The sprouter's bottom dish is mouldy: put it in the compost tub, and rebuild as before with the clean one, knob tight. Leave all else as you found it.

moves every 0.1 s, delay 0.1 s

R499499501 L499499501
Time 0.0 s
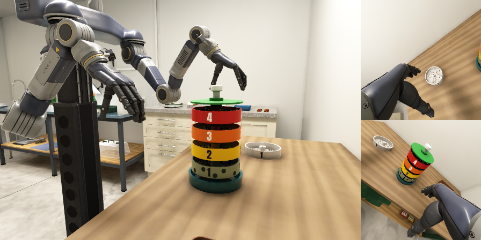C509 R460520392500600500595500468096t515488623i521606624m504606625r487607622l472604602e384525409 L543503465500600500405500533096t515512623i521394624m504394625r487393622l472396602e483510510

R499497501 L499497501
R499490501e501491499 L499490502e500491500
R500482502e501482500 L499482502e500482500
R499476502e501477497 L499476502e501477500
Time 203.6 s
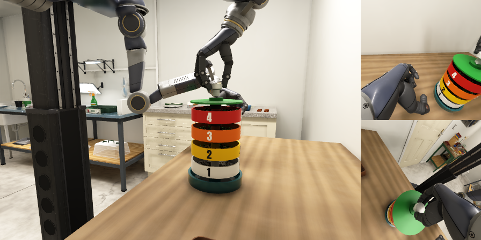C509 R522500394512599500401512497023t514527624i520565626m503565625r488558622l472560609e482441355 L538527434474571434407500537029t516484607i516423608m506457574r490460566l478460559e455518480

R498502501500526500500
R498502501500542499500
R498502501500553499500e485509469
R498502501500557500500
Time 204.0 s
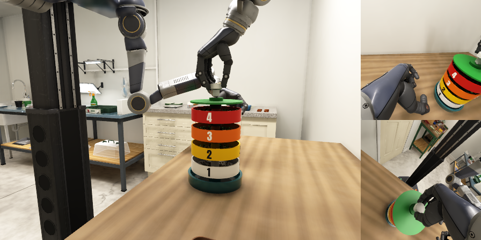C509 R521500394511599494411512543023t514527624i520565626m503565625r488558622l472560609e480444350 L538527435474571434407500537029t516484607i516423608m506457574r490460566l478460559e455518480

R499502501500558500500
R499502501501559500500e471508462
R500502501501559499500
R500502501500557500500e471494470
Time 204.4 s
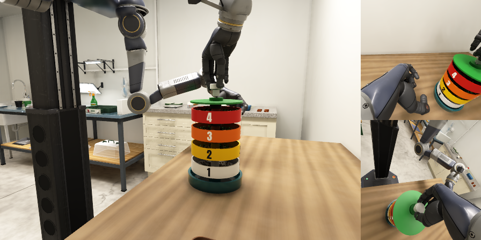C509 R521500395503599488476512596023t514527624i520565625m503565625r488558622l472560609e469447334 L538527434474571434407500537029t516484607i516423608m506457574r490460566l478460559e455518480

R500502501500555500500
R500502500500550500500
R500502500500546500500e488477491
R500502500500543500500
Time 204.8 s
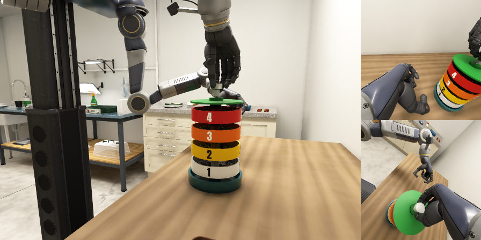C509 R521500395494599490552512585023t513527624i520565625m503565625r488558622l472560609e459442323 L538527434474571434407500537029t516484607i516423608m506457574r490460566l478460559e455518480

R500502499500541499500e498468503
R499502499500541500500
R499502499500542500500e509483512
R499502499500543500500
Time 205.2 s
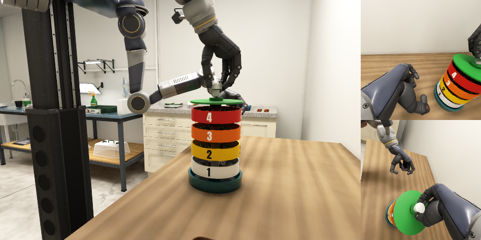C509 R522500396489599496592512538023t513527624i520565625m503565625r488558622l472560609e458429324 L538527434474571434407500537029t516484607i516423608m506457574r490460566l478460559e455518480

R499502498500544500500t505529490i500480493
R499502498499549501500e524491527
R499502498499555501500
R499502498499558500500e529500536
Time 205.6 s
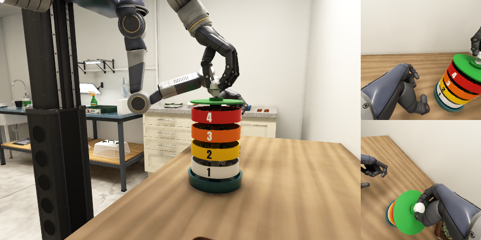C509 R523500395489599504594512469023t514527624i520565626m503565625r488558622l472560609e465425333 L538527434474571434407500537029t516484607i516423608m506457574r490460566l478460559e455518480

R498502498500559500500e527505536
R498502498500558500500e524509535
R498502498500558501500
R497502498500558501500e517512529
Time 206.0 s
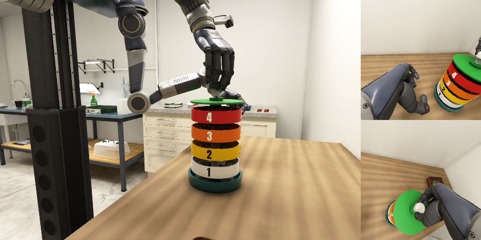C509 R523500395496599511537512408023t514527624i520565626m503565625r488558622l472560609e476426347 L538527434474571434407500537029t516484607i516423608m506457574r490460566l478460559e455518480

R496502499499557501500e512496531
R497502499499548501500e507488527
R497502500500536500500e504492518
R498502500500521500500
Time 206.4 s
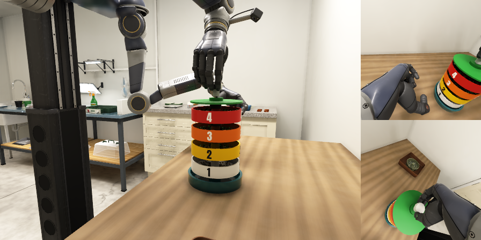C509 R523500394504599510462511408023t514527624i520565626m504565625r488558622l472560609e481425359 L538527435474571434407500537029t516484607i516423608m506457574r490460566l478460559e455518480

R498502500500508500500
Rt505529490i500480493
hold
Rt505525491i500483494m501491496
R499502500501499500500t502511498i499493498m500496499
R499502500501498500500t499499500i499500500m500501500
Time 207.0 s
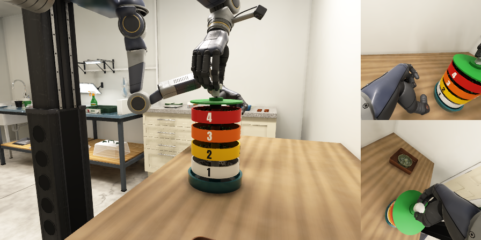C509 R523500394506599510451511414023t514527624i521565626m504565625r488558622l472560609e482425361 L538527435474571434407500537029t516484607i516423608m506457574r490460566l478460559e455518480

R499502500500497500500t499498500i499502500m500502500r500502500l500502500
R499502501500496500500t499497500i499503500m500503500r500504500l500504500
R499501501500489500500t500497500i500504500m500504500r500505500l500505500
R499500501501478500500t500494500i500507500m500508500r500511500l499513500e497492497
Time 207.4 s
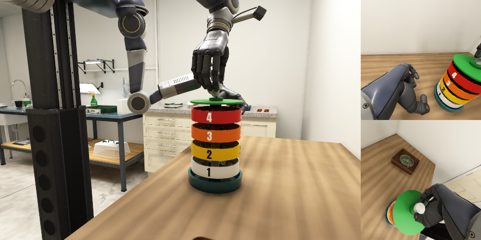C509 R523500394505599510455512412028t514524624i520567626m504568625r488560622l472562609e481425361 L538527434474571434407500537029t516484607i516423608m506457574r490460566l478460559e455518480

R499499501501463500500t501496500i501507500r500512500l500512500
R499499500501450500500i501504500m500503500e489485483
R499499500501445500500t501500500i501500500
R499499500501444500500e483487474
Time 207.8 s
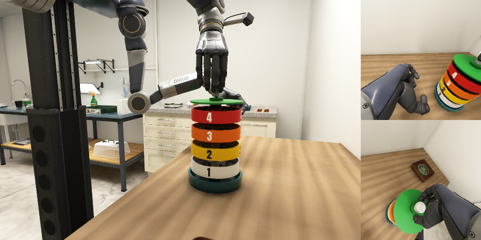C509 R523500395499599513506513401040t514520624i521575626m503575625r488572622l472575609e478420357 L538527435474571434407500537029t516484607i516423608m506457574r490460566l478460559e455518480

R499499501502444500500
R499499502501444501500e480507461
R498499502501443501500
R498500501501444501500e477511465
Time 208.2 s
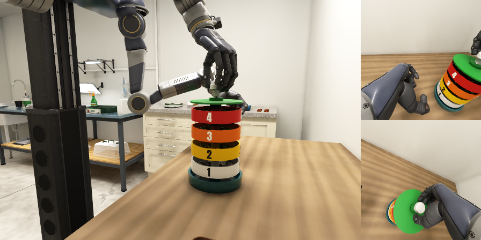C509 R523500395488599509579515441039t515520624i521573626m503574625r488574622l472576609e471418343 L538527435474571434407500537029t516484607i516423608m506457574r490460566l478460559e455518480

R498500501501448501500
R498499501500453501500e483512477
R498499501500456500500
R498499501500457500500
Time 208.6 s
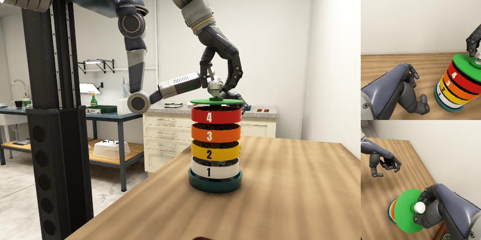C509 R522500395483599497597517516039t515520624i521573626m503574625r488574622l472576609e462423330 L538527434474571434407500537029t516484607i516423608m506457574r490460566l478460559e455518480

R498500500500457501500e496525490
R497500500499456501500e501521496
R497499500499455500500
R497499500499455500500e511523506
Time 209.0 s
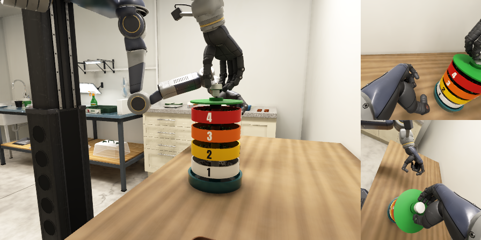C509 R522500395487598487567518572039t515520624i521573626m503574625r488574622l472576609e460432325 L538527434474571434407500537029t516484607i516423608m506457574r490460566l478460559e455518480

R497500500499450500500
R497500500499445500500e521517519 Le501500500
R497500499499443500500
R498499499498443499500e524505527
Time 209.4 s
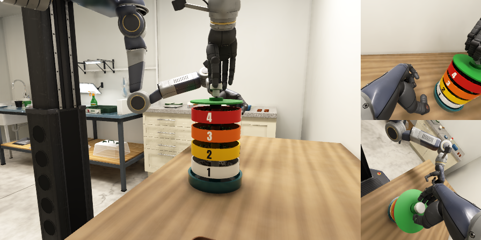C509 R521500395500598481499519598039t515520624i521573626m503574625r488574622l472576609e466442330 L538527434474571434407500537029t516484607i516423608m506457574r490460566l478460559e454518480

R498500499498443499500e523499530
R499499498499443499500
R499499498499443499500e517495528
R499500498499445499500
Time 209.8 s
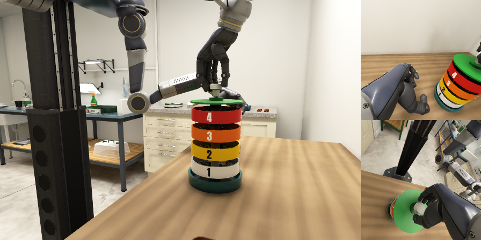C509 R522500394516598487425521562039t515520624i521573626m503574625r488574622l472576609e475443342 L538527434474571434407500537029t516484607i516423608m506457574r490460566l478460559e455518480

R499499498499455499500e509492518
R499499498500468499500
R499499499500483499500
hold
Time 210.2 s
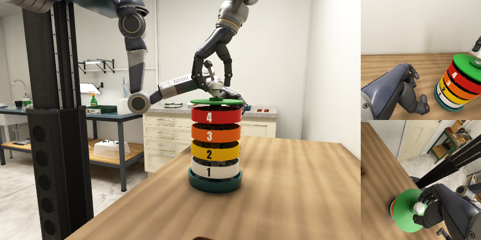C509 R522500394522598500402522501039t515520624i521573626m503574625r488574622l472576609e479440350 L538527435474571434407500537029t516484607i516423608m506457574r490460566l478460559e455518480

hold
Rt500505500i500494500m501496500r500496500l500495500
Rt500506500i500493500m501495500r500495500
Ri500493500m500495500r500495500l500495500
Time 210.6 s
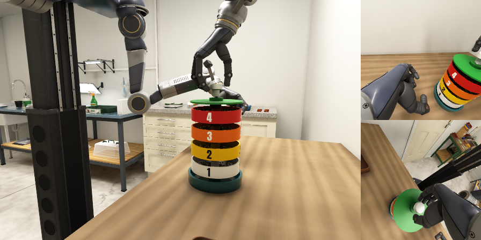C509 R522500394523597501403523496037t515521624i521572626m504573625r488573622l472575609e480440350 L538527434474571434407500537029t516484607i516423608m506457574r490460566l478460559e455518480

Rt500505500i500498500m500495500r500495500l500495500
Rt500504500m500495500r500495500l500495500
Rt500499500i500499499m500495500r500495500l501495500
Rt501507498i500493498m500498499r500494500l501495500
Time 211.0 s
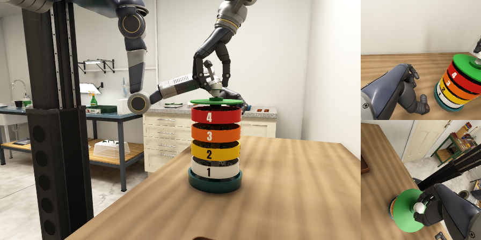C509 R522500394523597501403523496028t515526625i521568626m504568626r488566622l472568609e480440350 L538527434474571434407500537029t516484607i516423608m506457574r490460566l478460559e455518480

Rt502519495i499487497m500496498
Rt503530490i499482495m500493497
Rt503531488i499482494m500491496
R499500500500502500500t502523492i499485495m500492497r500499500l500499500
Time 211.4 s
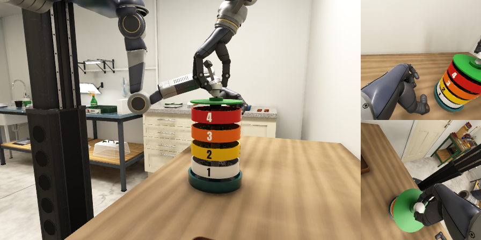C509 R522500394522597501403522496025t515527624i521567626m504567625r488561622l473563609e480440350 L538527434474571434407500537029t516484607i516423608m506457574r490460566l478460559e455518480

R498500501500512500500t502521493i499485496
R498500501500525500500t503522493
R498500502500540499500t503521493m501493498e493505486
R498500502500551499500e489503480
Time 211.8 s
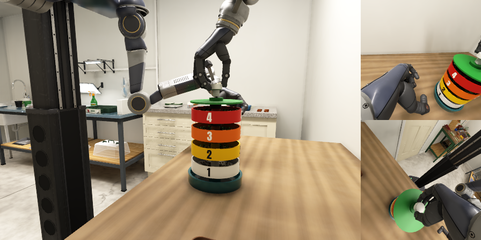C509 R522500394522598496404522515024t515528624i521566626m503567625r488560622l473562609e479441349 L538527434474571434407500537029t516484607i516423608m506457574r490460566l478460559e455518480

R499500502501556499500t502521493
R500500502500558499500t502523492e482503474
R500500502500558500500t503526491i499483495m501492497e482497475
R501500502500557500500t503523492i499485495
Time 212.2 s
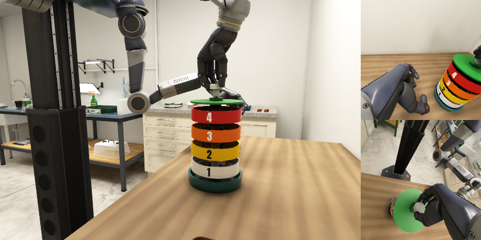C509 R521500394512597481446523581024t515528624i522566626m504567625r488560622l473562609e473442338 L538527434474571434407500537029t516484607i516423608m506457574r490460566l478460559e455518480

R501500501500557499500e479490477
R501500501500557499500t503526491i498484495
R501500501500554500500t503523493i498485496e486471490
R501500500500550500500t503522493i499486496m500493498
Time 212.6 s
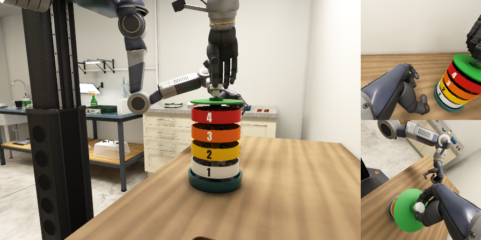C509 R522500395494597478528523593024t515528624i522566626m504567625r488560622l473562609e464438328 L538527434474571434407500537029t516484607i516423608m506457574r490460566l478460559e455518480

R501500500500547500500i499486496e495465504
R501500499500547500500t503525492i499484495m500492497
R501500499500547500500t503522493i499486496m500493497
R500501499500547500500e507483515
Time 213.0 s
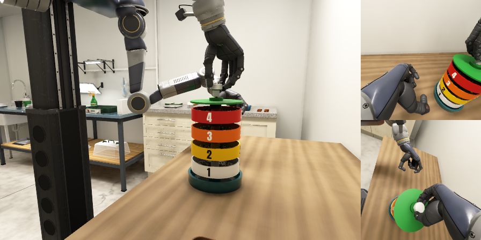C509 R522500395481598489583522551024t515528624i522566626m504567625r488560622l473562609e462423329 L538527434474571434407500537029t516484607i516423608m506457574r490460566l478460559e455518480

R500501499500548501500e512505510
R500500498500551501500t503524492i498484495m500492497e516513511
R500500498500555501500t504527490i498483494m501491497
R499500498500558500500t504528490i498482494e520498526
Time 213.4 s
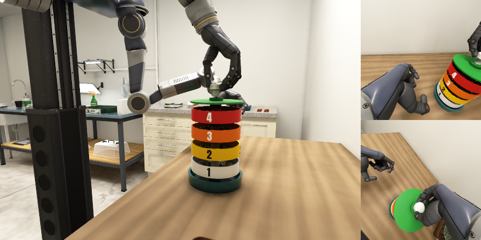C509 R522500395478597505596522482024t515528624i522566626m504567625r488560622l473562609e466421334 L538527434474571434407500537029t516484607i516423608m506457574r490460566l478460559e455518480

R498500497499558500500t504527490
R498500498500558501500t504530488i499482494m500491497e519504527
R497500498500558501500t503528490i499483495m500492497
R497500498500557500500t504530489i499482494m500491497e514505523
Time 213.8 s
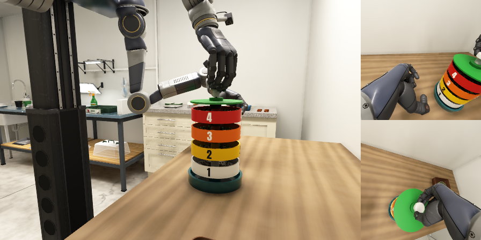C509 R523500395489597520547522414024t515528624i521566626m504567625r488560622l473562609e474421346 L538527435474571434407500537029t516484607i516423608m506457574r490460566l478460559e455518480

R497500498501557500500t504530488i499481494e511502521
R496500499500548500500
R497500500500536500500
R498500499501522500500t503525491i498484495m501492497
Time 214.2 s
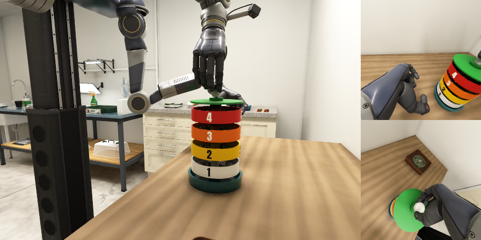C509 R523500394507598521469522407024t515528624i522566626m504567625r488560622l473562609e478423354 L538527435474571434407500537029t516484607i516423608m506457574r490460566l478460559e455518480

R498500499t503522493i498485495
Rt503523492
Rt503521493i499486496m500493498
Rt503520494i499487497m500494498
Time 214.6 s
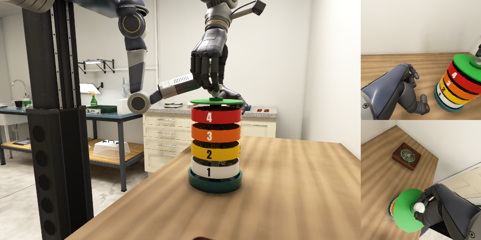C509 R523500394511598519452522415024t515527624i521566626m504567625r488560622l473562609e479425355 L538527435474571434407500537029t516484607i516423608m506457574r490460566l478460559e455518480

Rt501509498i500494499m500497499
R499500500500498500500t500499500i500500499m501500500
R499500500500497500500t500498500i500502500m500502500r500502500l500502500
R499500500501497500500t500498500i500503500m500503500r500504500l500504500
R499500500501490500500t500497500i500504500m500504500r500505500l500505500e498496498
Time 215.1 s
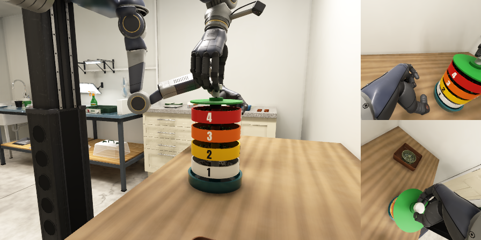C509 R523500394510598519454522414028t515525624i521568626m504568625r488561622l473563609e479425355 L538527434474571434407500537029t516484607i516423608m506457574r490460566l478460559e455518480

R500500500500478499500t500493500i500506500m500507500r500512500l500511500
R500499500500464499500t500495500m500504500l500510500
R500499501500452500500t500497500i500502500r500508500e492491489
R500499501500446500500m500499500
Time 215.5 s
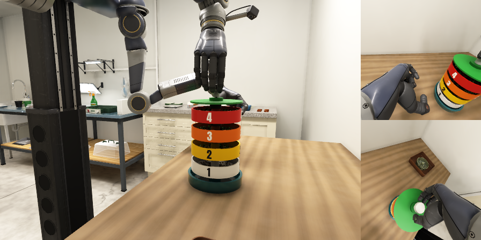C509 R523500394501597523494523403040t515520624i521574626m504574625r488572622l473574609e478423352 L538527435474571434407500537029t516484607i516423608m506457574r490460566l478460559e455518480

R500499501500444500500t500501500e486492480
R500500502500443500500
R500499502500443500500e483498475
R499499503500443500500
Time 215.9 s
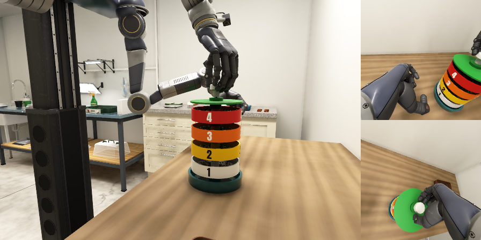C509 R523500395483597516570523432038t515520624i521574626m504573625r488574622l473575609e472419344 L538527434474571434407500537029t516484607i516423608m506457574r490460566l478460559e455518480

R498499503500444500500e483508474
R497500502501446500500e484511476
R497500501501449500500
R497500501500451500500
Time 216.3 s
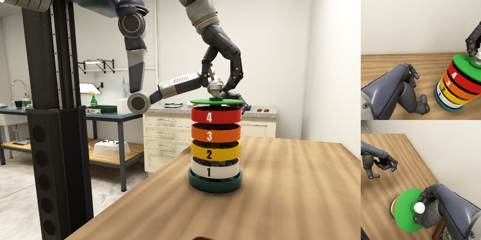C509 R522500395477597498597523507038t515520624i521574626m504573625r488574622l473575609e465422333 L538527434474571434407500537029t516484607i516423608m506457574r490460566l478460559e455518480

R497500501500452499500e494525487
R497499501500452499500
R497499501500451500500
R497500500500450500500
